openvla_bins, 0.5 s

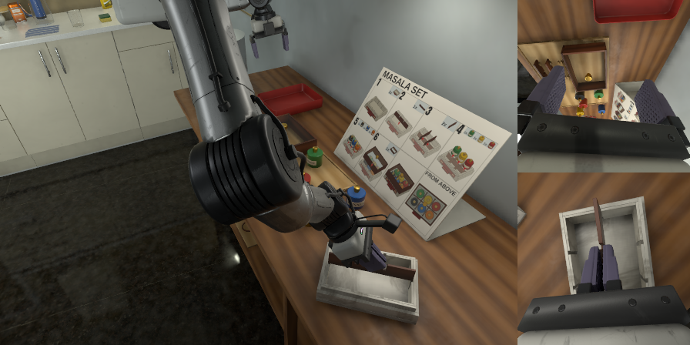R 238 184 738, 67 69 28, -30 60 -74, 4. L 41 -417 1223, 20 83 52, 97 -26 5, 94. Base. Camera 689, -6 -79 -61

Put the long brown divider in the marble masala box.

129 133 132 128 128 128 0 128 128 128 128 128 128 255 128 128 128
